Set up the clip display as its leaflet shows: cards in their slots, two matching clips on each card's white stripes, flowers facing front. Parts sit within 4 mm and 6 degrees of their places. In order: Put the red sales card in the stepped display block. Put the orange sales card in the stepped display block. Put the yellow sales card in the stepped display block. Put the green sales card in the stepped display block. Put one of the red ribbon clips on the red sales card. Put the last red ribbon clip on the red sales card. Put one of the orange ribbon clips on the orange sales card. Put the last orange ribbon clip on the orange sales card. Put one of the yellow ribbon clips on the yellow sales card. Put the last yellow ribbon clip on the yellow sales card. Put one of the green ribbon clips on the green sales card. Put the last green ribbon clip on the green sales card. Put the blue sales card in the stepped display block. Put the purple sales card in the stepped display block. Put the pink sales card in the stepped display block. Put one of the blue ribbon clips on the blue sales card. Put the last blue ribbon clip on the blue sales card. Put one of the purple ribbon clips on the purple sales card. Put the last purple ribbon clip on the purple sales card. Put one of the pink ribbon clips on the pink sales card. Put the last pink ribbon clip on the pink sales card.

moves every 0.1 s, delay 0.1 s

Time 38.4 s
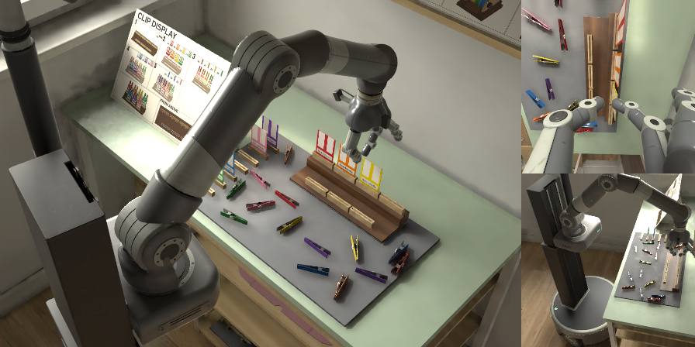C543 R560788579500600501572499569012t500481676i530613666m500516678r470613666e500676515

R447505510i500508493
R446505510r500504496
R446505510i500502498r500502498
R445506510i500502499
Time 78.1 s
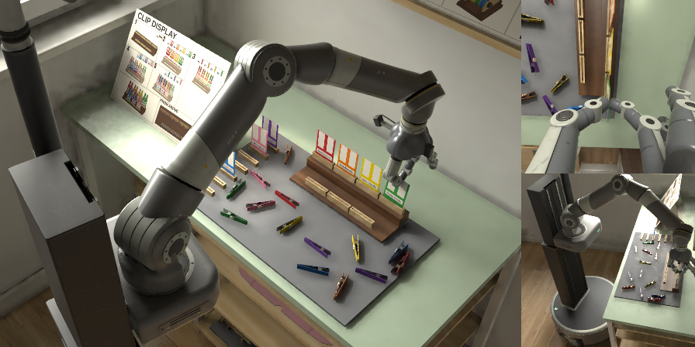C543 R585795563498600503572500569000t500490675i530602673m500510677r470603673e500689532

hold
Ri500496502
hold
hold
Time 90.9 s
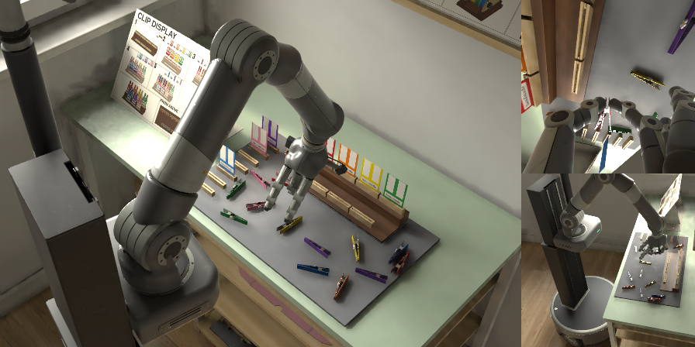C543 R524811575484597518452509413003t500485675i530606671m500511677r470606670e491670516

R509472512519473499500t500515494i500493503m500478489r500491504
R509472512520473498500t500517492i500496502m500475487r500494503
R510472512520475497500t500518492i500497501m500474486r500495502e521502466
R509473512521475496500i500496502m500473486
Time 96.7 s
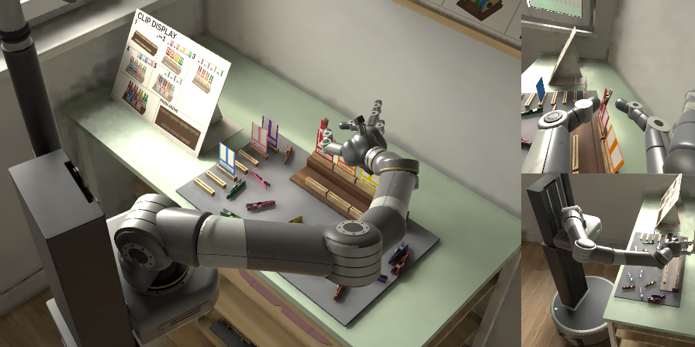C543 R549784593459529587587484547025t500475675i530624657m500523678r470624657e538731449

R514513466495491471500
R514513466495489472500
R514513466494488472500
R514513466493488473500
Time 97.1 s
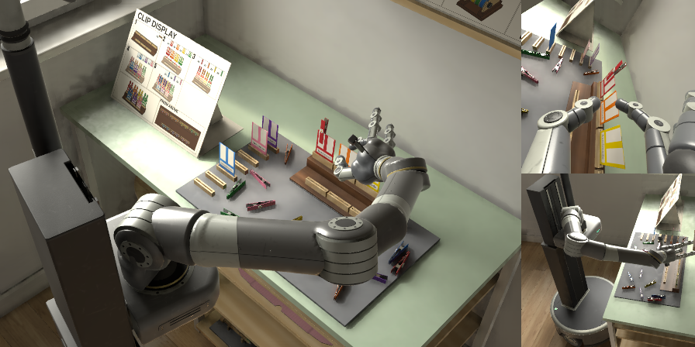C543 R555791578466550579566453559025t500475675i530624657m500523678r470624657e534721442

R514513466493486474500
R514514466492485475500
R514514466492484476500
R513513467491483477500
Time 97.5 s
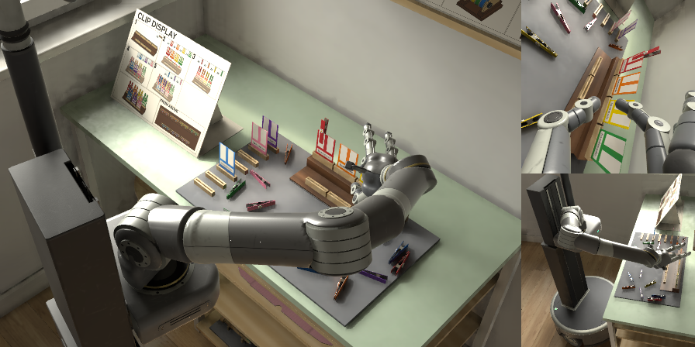C543 R562797562475570567529439574025t500475675i530624657m500523678r470624657e529710439

R514514466490482477500
R514514466489481478500
R513513467489480480500
R513514467488480481500
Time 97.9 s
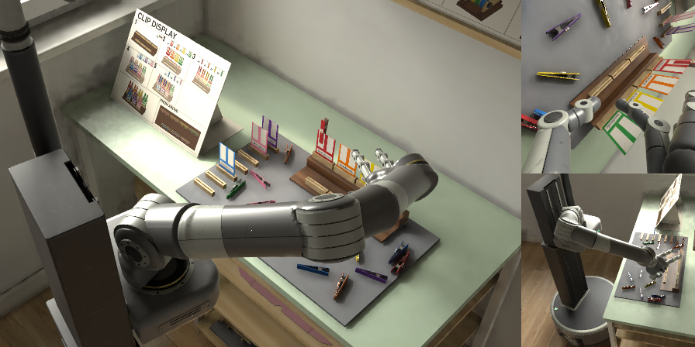C543 R568804546486585551487447584025t500475675i530624657m500523678r470624657e525702439

R514515467487480482500e494485508
R514514467486479483500e496488509
R513514467486478485500e496487511
R513514468485478486500e497487514
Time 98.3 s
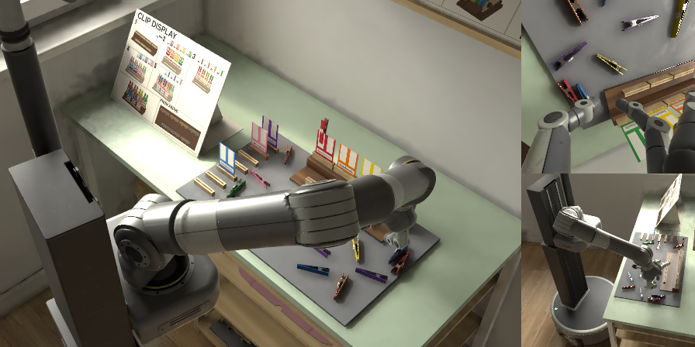C543 R575810531498595532448472581025t500475675i530624657m500523678r470624657e523696441

R512514469485479488500e498489515
R509510477488484492500
R506506486492490495500
R503503493496495497500
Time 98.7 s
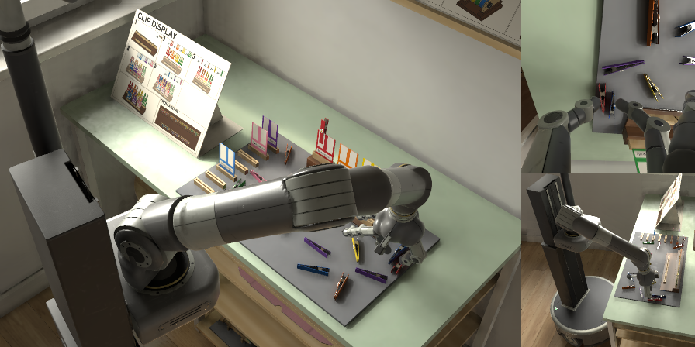C543 R580816517508599514423497563025t500475675i530624657m500523678r470624657e522692446

R501502497498498499500
hold
hold
R500503500
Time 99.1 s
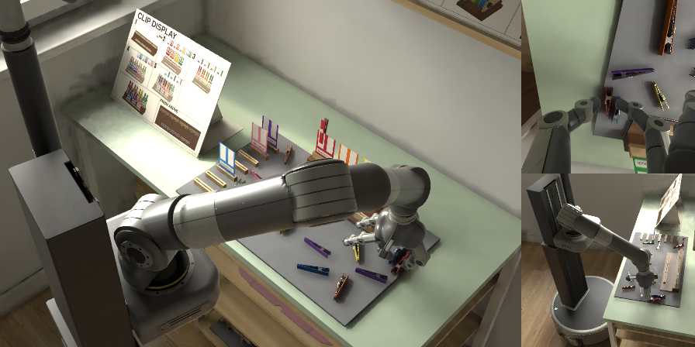C543 R581817515510599510419502559025t500475675i530624657m500523678r470624657e522691447

R499507499500501499500
R499512499
R499515499
R499514499
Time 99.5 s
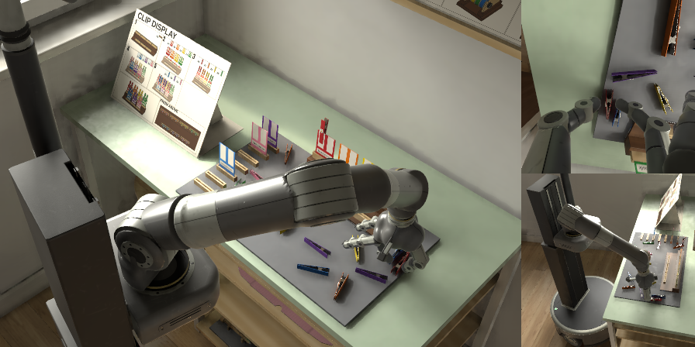C543 R581820515511599510420503560025t500475675i530624657m500523678r470624657e523692448

R500511499
R500508500
R500505500
R500502500
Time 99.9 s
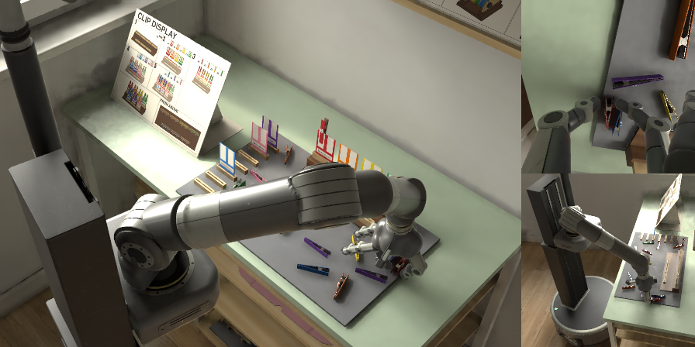C543 R581825515511599510420503560025t500475675i530624657m500523678r470624657e525694449

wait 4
Rm500500501
hold
hold
hold
Rt500501500m500498500
R500501500499500500500t500504501m500495500
Rm500494500
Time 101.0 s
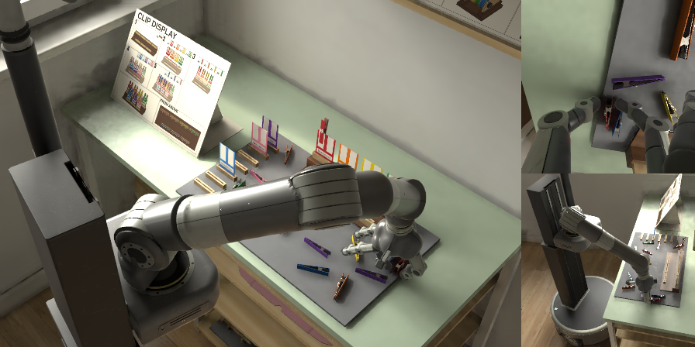C543 R580826515510599510420503560024t500475675i530624657m500522678r470624657e525695449

Rt500504500
Rt500506500m500494500
Rt500506500m500494500
Rt500505500m500493500
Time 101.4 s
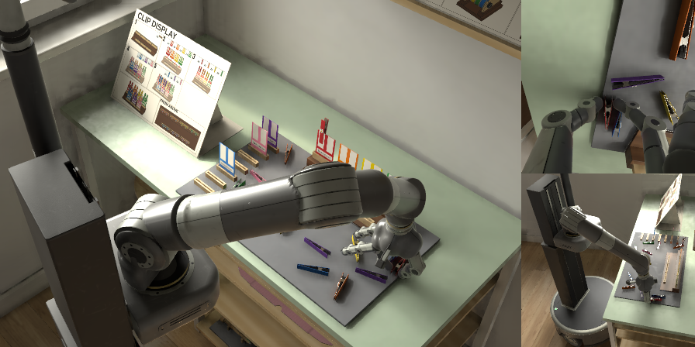C543 R580826515510599509420503560016t500480676i530624657m500519679r470624657e525695449

Rm500493499
R501500499t500505498i500499501m500490496r500499501
R501498499t500512494i500495504m500479490r500496504
R500491501501501500500t500520491i500493506m500470484r500493506
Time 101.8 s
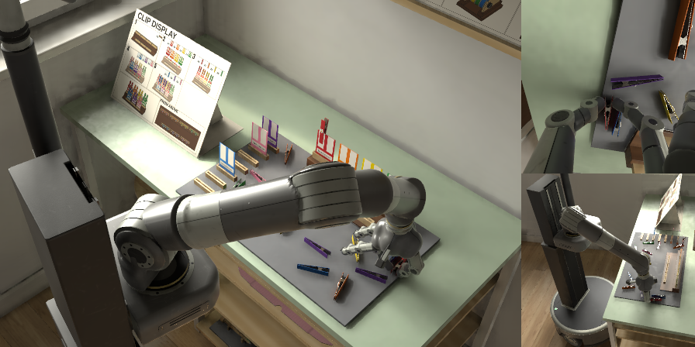C543 R580825515510599509420503560010t500483676i530624657m500516679r470624657e525694449

R499483502t500520490i500492506m500470484r500492506
R497475507503505502500t500514494i500492506m500480491r500492506e492492492
R495470513507510505500t500508497i500492506m500488495r500492506
R492468521510515508500i500492505r500492505
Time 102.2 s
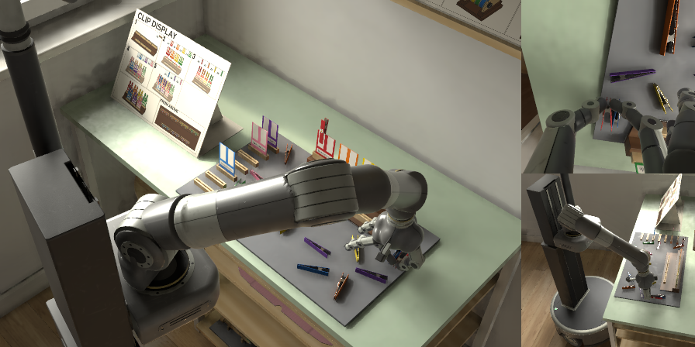C543 R580818516510599511422500563002t500486675i530615664m500512677r470616664e522691447

R490467528513519511500t500510496i500492505m500484493r500492505
R489468532514521513500t500513494i500492505m500481491r500492505
R489468532514522515500t500515493i500492505m500478489r500492505
R489468533514522517500t500517492i500492505m500475488r500492505
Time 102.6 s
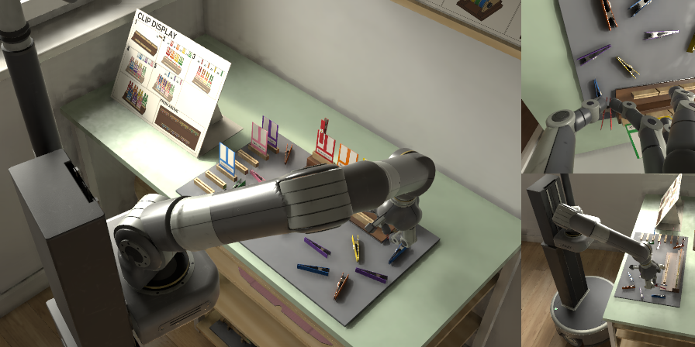C543 R576804528501596527444478580003t500486675i530606671m500512677r470606670e519690443

R488469534514522518500t500518491i500494503m500473486r500492504
R488470533513521519500
R489472533512520521500t500518491m500472486r500496502e506513493
R489476533511519522500i500498501e509516496
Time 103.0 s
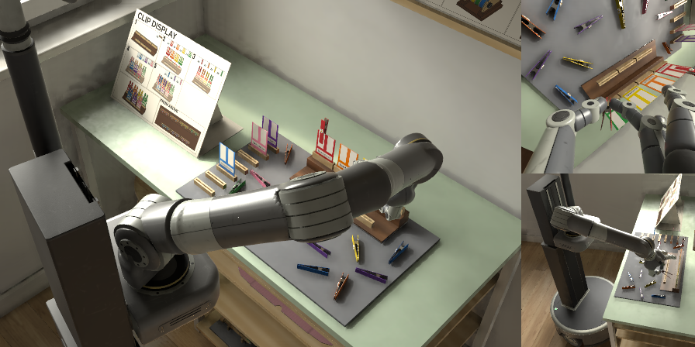C543 R570790543489587547481451585002t500486675i530598675m500512677r470597675e519692440

R488480534510518523500e510516498
R488482534509517524500e511517500
R488485533509517524500
R488488533508516525500
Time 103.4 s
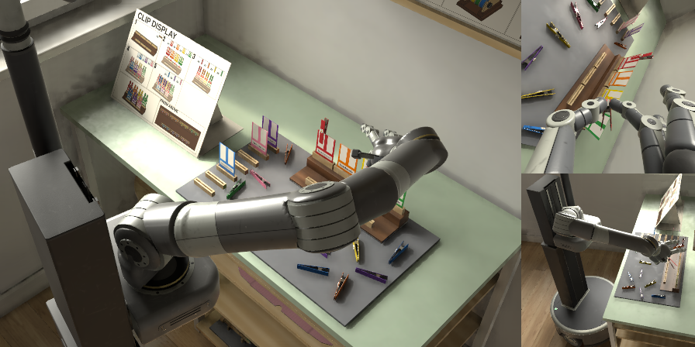C543 R565780558477574564524441577002t500486675i530596676m500512677r470595676e524698440

R488488534508514526500
R488489534507513527500
R488489533506512527500
R488489533506510528500
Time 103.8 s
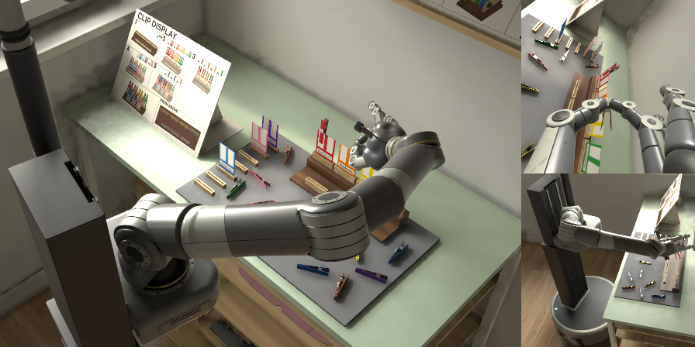C543 R559774574467555577562451561002t500486675i530596676m500512677r470595676e529706442

R487489534506509528500
R488490534505508529500
R488491533504506529500
R489497529503504526500
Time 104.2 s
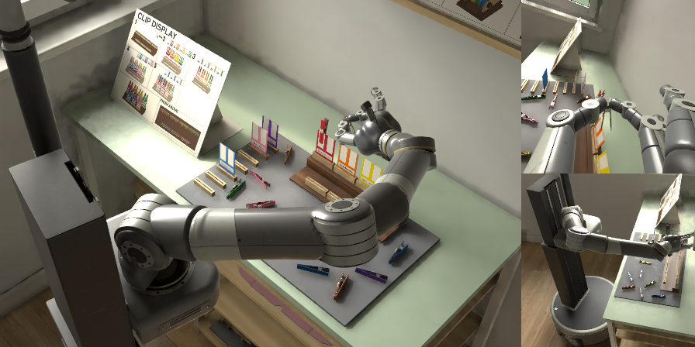C543 R554769589460533585585479548002t500486675i530596676m500512677r470595676e535716448

R492504524503503521500
R494513516502502514500
R496520509501502508500
R499517503501501503500t500516492i500499500m500476488r500499500
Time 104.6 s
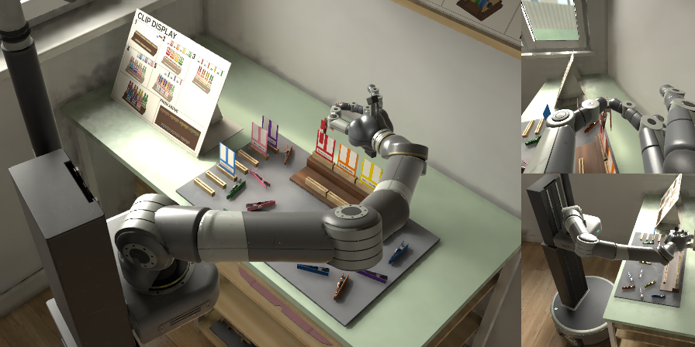C543 R550770600455516588589506544002t500486675i530596676m500512677r470595676e539728455

R500511500t500511495i500498500m500484493r500498501
R500506500t500508497m500489496
Ri500499500r500499500
hold
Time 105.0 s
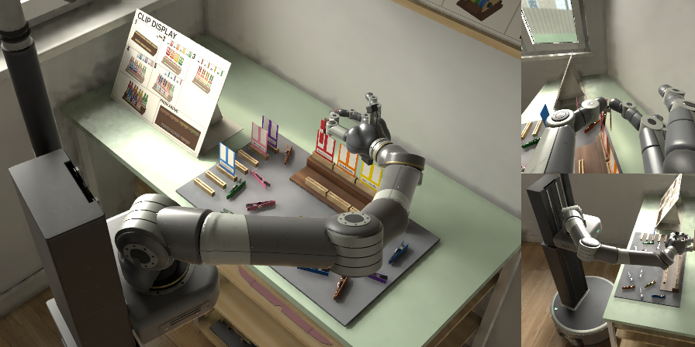C543 R550775600456514588590509544003t500486675i530594677m500512677r470594677e540733455

R500500499t500508497i500501500r500501499
hold
hold
R499504500
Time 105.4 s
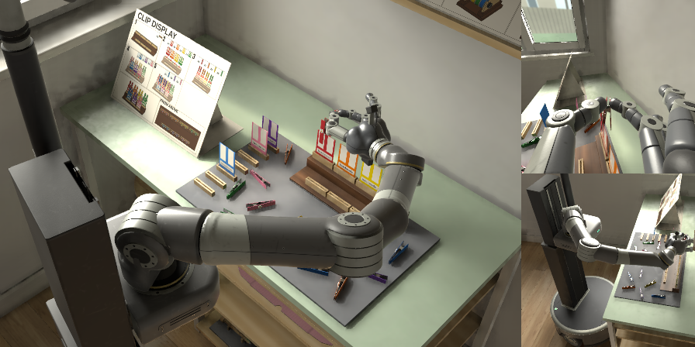C543 R550776600456514589590508544003t500486675i530594676m500513678r470594677e540733455

R499509500
R499515500
R500520500
R500520500
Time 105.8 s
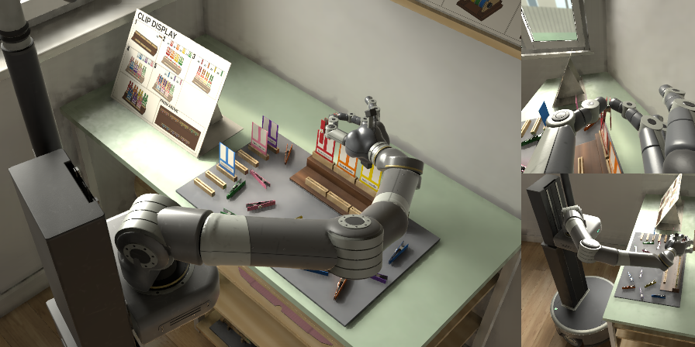C543 R550779600456514588590508544003t500486675i530595676m500513678r470594676e540735455

R500517500
R500512499e500511498
R500507499
R500503500
